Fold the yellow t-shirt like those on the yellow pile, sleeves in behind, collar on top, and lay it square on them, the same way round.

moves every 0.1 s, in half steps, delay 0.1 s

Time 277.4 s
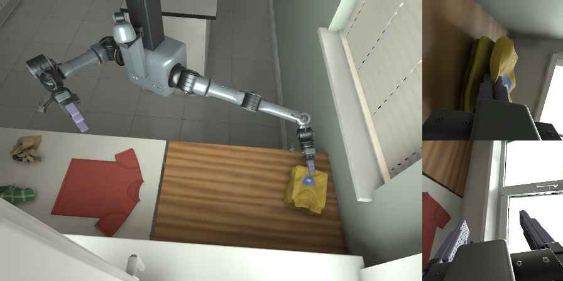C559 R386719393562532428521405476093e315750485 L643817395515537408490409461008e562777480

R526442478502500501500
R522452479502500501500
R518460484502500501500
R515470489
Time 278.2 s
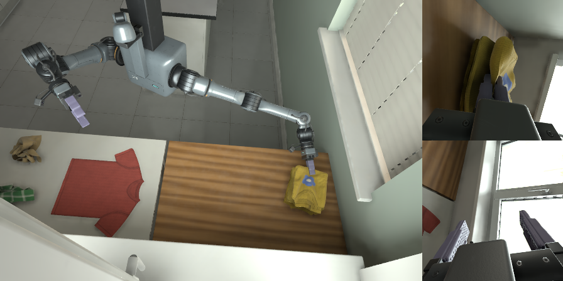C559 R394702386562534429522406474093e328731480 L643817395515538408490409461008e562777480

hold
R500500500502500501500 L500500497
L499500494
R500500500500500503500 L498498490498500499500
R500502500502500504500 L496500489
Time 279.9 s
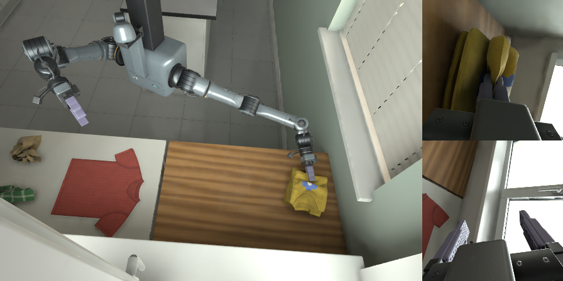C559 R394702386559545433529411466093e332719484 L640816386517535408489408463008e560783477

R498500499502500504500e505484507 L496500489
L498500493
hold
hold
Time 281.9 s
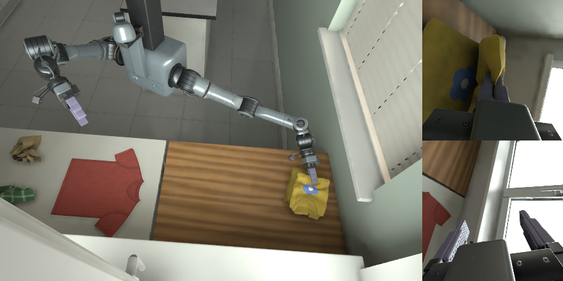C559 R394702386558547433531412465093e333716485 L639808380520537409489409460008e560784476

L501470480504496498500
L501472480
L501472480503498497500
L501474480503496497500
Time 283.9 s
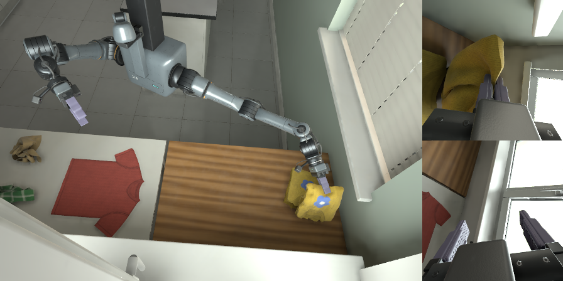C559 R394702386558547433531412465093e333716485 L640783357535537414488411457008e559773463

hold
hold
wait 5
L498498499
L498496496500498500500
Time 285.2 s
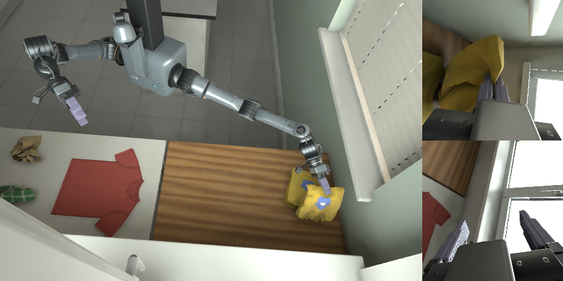C559 R394702386558547433532412465093e333716485 L640782355537537414487411456008e558772462

L501490493498498499500
L499494494498498499500
L498496496501498498500
L498496499501498498500
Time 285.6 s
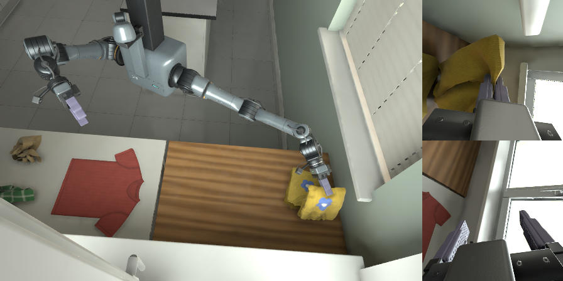C559 R394702386558547433531412465093e333716485 L640780354538536415488411457008e558771461

L502498501
L502504504
L502504507
L502506510
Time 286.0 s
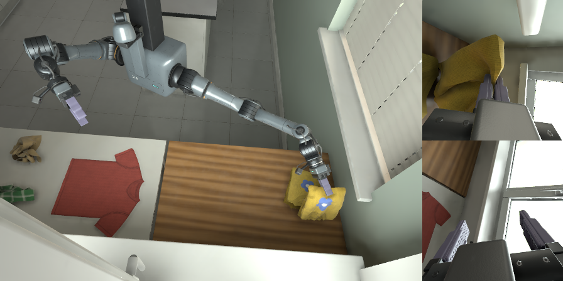C559 R394702386558547433531412465093e333716485 L640780354539536415488411456008e558772461

L502508510
L503510513500502500500
L503512513
L504512514499502502500
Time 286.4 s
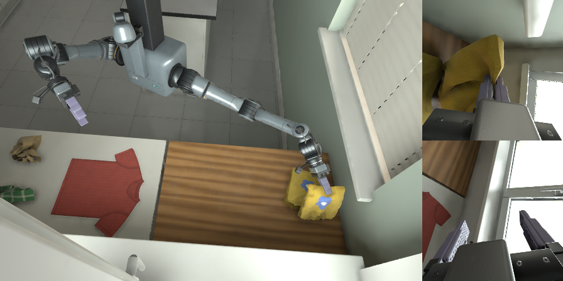C559 R394702386558547433531412465093e333716485 L641781356539536415487411456008e559774463

L503512515
L502514517502502501500
L503518518502502501500
L503520521500502503500
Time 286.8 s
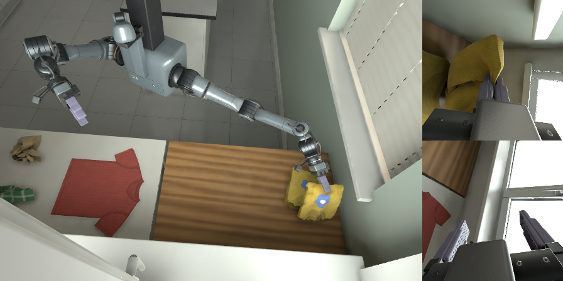C559 R394702386558547433531412465093e333716485 L641784360537537415488411456008e559776465

L504520524499504502500
L502522523
L504524524502502501500
L502522523500502503500
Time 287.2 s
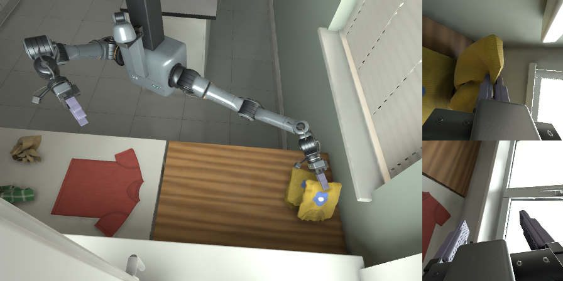C559 R394702386558547433531412465093e333716485 L642789364535537414487411456008e559779468

L503520521500504503500
L501520521
L501518521499504502500
L501520521
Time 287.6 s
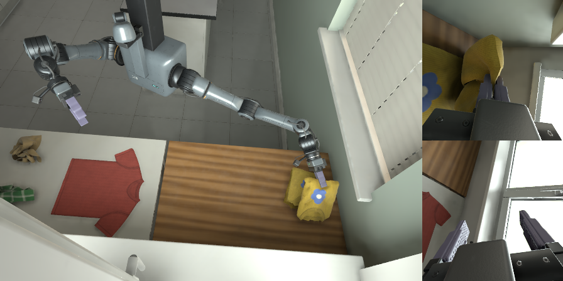C559 R394702386558547433531412465093e333716485 L642793369533538413488411456008e559781470

L501520521500504503500
L501518521500504503500
L502518523499504502500
L502520523499504502500
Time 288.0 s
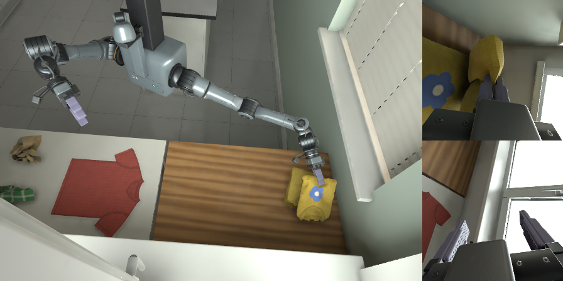C559 R394702386558547433531412465093e333716485 L642798374529538412488411457008e559783473

L501520521500504503500
L501518521500504503500
L502518523
L501518521499504502500
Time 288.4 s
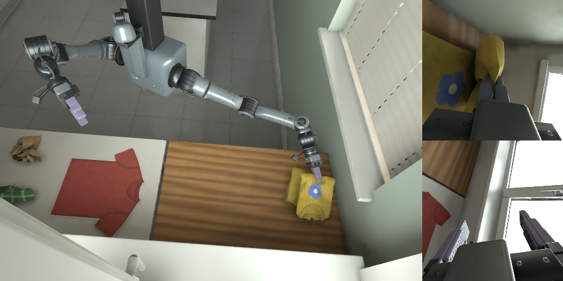C559 R394702386558547433531412465093e333716485 L643802379526538411488410458008e560783475

L499518523499504502500
L501518524500502503500
L499518523500504503500
L501518521499504502500
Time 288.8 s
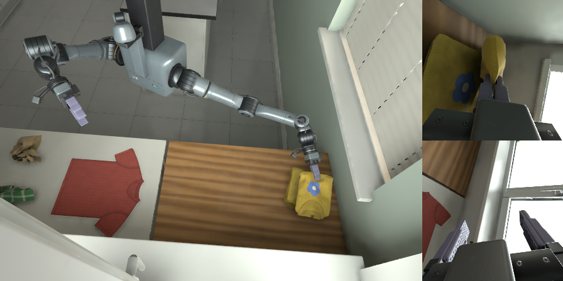C559 R394702386558547433531412465093e333716485 L643806384524538411488410458008e560784478

L502518520499502502500
L501520521499502502500
L501520521499502502500
L501520521499502502500
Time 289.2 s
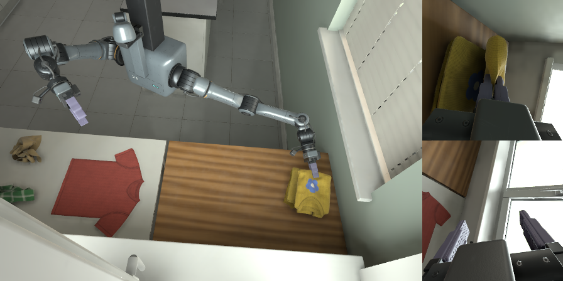C559 R394702386558547433531412465093e333716485 L643810389521538410489409459008e560784480

L501520521499502502500
L502518520499502502500
L502516517
L501514511499502502500
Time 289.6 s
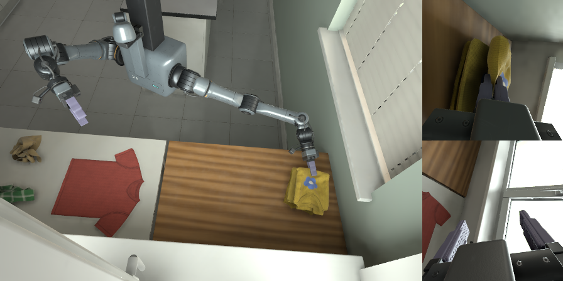C559 R394702386558547433531412465093e333716485 L643815393520537409489409460008e561784481

L500512510
L501506506
L501504506
L500502503
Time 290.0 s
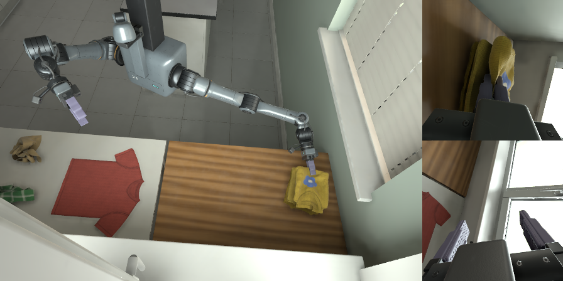C559 R394702386558547433531412465093e333716485 L644817395518537409489409461008e561782481

hold
hold
L500498500500500500510
L500498500500500500522
hold
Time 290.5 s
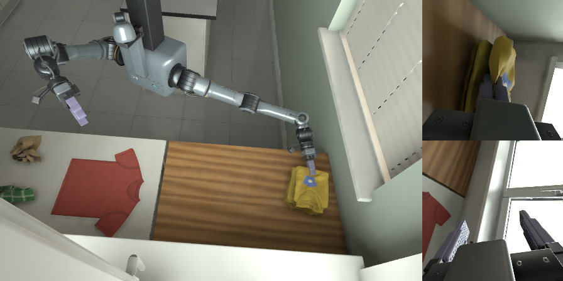C559 R394702386558547433531412465093e333716485 L644817395518537409489409461008e561782482

hold
hold
hold
L500500500
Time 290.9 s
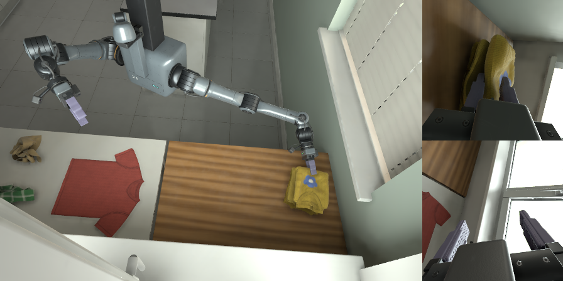C559 R394702386558547433531412465093e333716485 L644817395518537409489409461030e561782482

L500500500500500500512
L498496499
L497492497500500500507
L498490496
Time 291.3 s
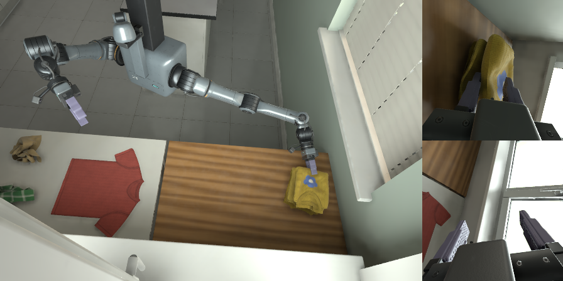C559 R394702386558547433531412465093e333716485 L644816395518537409489409461047e561783482

L498490496
L498488499
L497488503
L495490512
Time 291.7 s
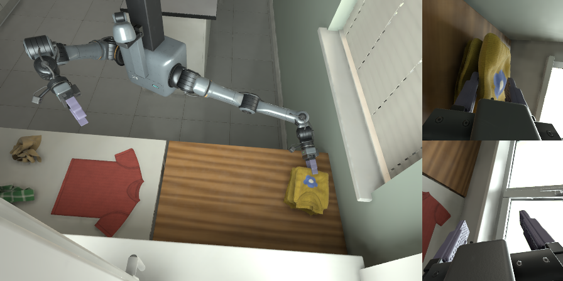C559 R394702386558547433531412465093e333716485 L643814395519537409489409461048e561783482

L493492518
L494498523
L494500529
L495498532
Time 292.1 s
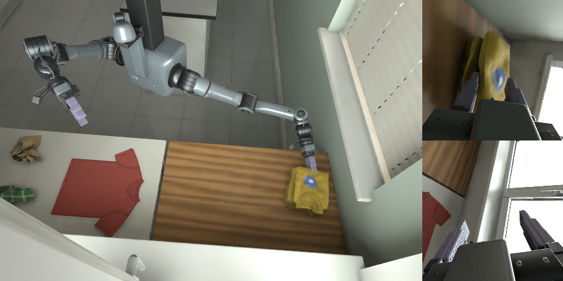C559 R394702386558547433531412465093e333716485 L642812399519537409489409461048e560787486

L493496531
L494496529
L494494529
L495486525
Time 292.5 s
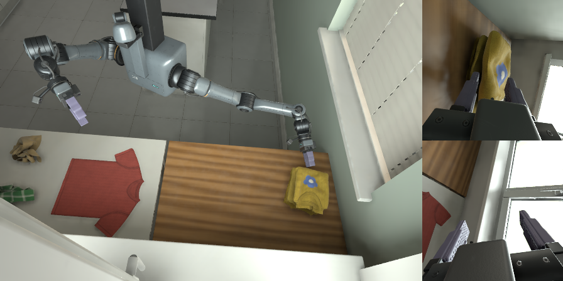C559 R394702386558547433531412465093e333716485 L641811406519537409489409461048e559791491

L496482520
L497488510
hold
hold
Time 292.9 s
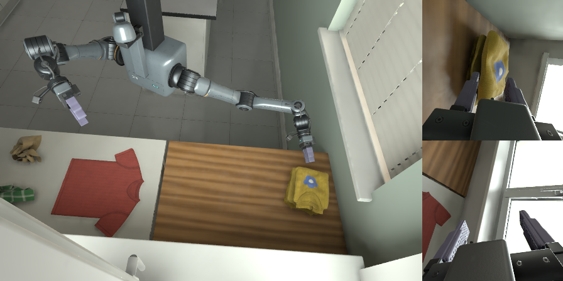C559 R394702386558547433531412465093e333716485 L640809409519537409489409461048e558793495

R500498500 L500498500
R500494500 L500494500
R500486500e501484498 L500486500e502482504
R500476500e498474499 L500474500e502468504
R500466500e498464499 L500466500e502460501
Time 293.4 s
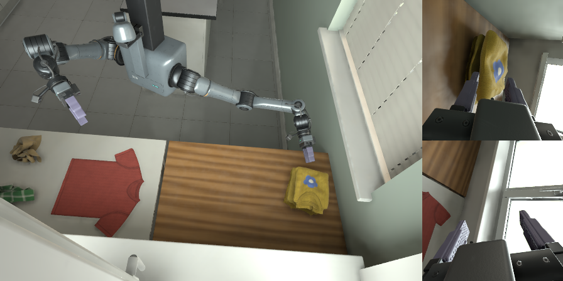C559 R394700386558547433532412465093e333714485 L640807409518537409489409461048e558791495

R500458500e502458501 L500458500e500458500
R500448500e507450501 L500450500e502454501
R500448500e509450502 L500448500e503454500
R500456500e504454501 L501454498e501458498
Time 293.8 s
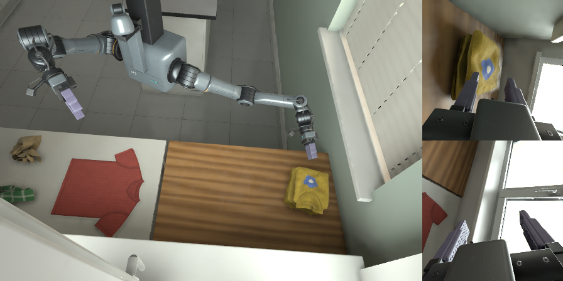C559 R394691386558547433532412465093e334705485 L640798409518537409489409461048e558782496

R502460501e502460501 L500458500e501460498
R500462500e500462500 L500464500e500462500
R500464500e498464499 L500466500e500462500
R500462500e500462500 L500462500e500460500
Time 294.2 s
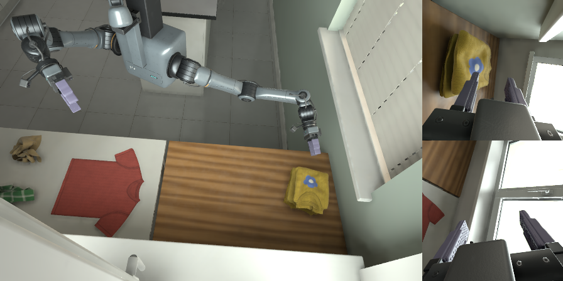C559 R394681386558547433532412465093e334695485 L640788409518537409489409461048e559773495

R500462500e500460500 L500460500e500460500
R500460500e503460500 L500460500e500460500
R500462500e501460498 L500462500e500460500
R500460500e500458500 L500460500e500460500
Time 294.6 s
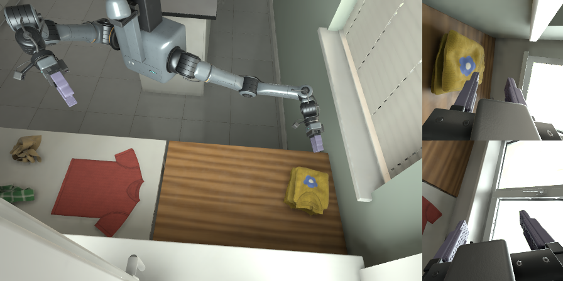C559 R394673386558547433532412465093e334687485 L640780409518537409489409461048e559764495

R500462500e498460499 L500462500e500460500
R500460500e500460500 L500462500e500460500
R500462500e500460500 L500462500e500460500
R500462500e500462500 L500460500e500460500
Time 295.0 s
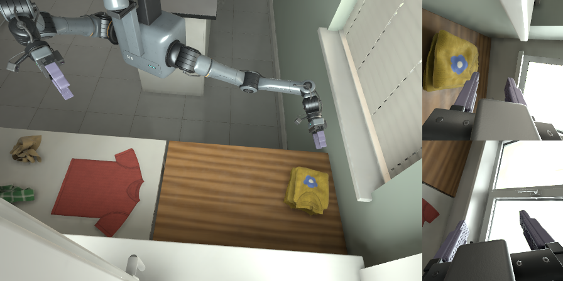C559 R394664386558547433532412465093e334678485 L640771409518537409489409461048e559756495

R500460500e501460498 L500460500e500460500
R500460500e500460500 L500460500e500460500
R500462500e500460500 L500462500e500460500
R500462500e500460500 L500462500e500460500
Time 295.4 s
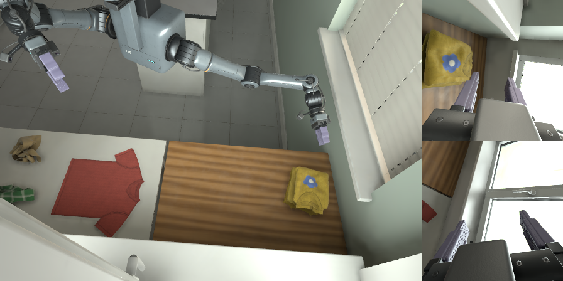C559 R394655386558547433532412465093e334669485 L640762409518537409489409461048e559747496

R500464500e498464499 L500464500e498462499
R500472500e491470498 L500472500e498464499
R500484500e493480499 L499482502e498474499
hold
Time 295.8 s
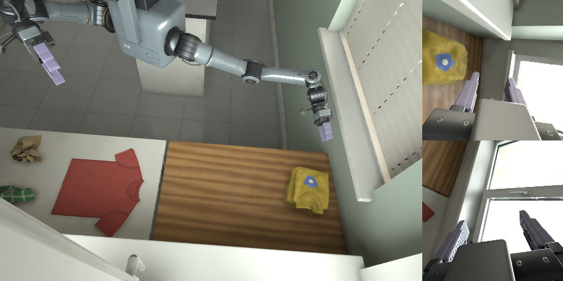C559 R394648386558547433532412465093e333662485 L640755409518537409489409461048e558738495

R499498502
hold
R500496500
hold
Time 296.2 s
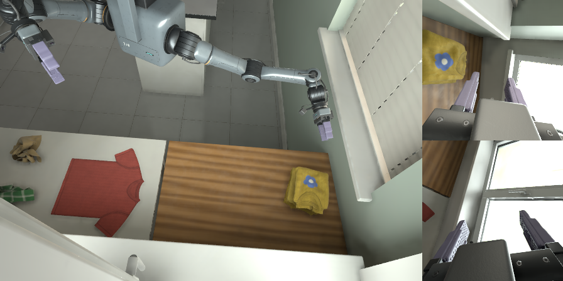C559 R394647386558547433531412465093e333661485 L640754409518537409489409461048e558738495

hold
L495502496502498501500
L489504491502494501504
L482506488502492501500
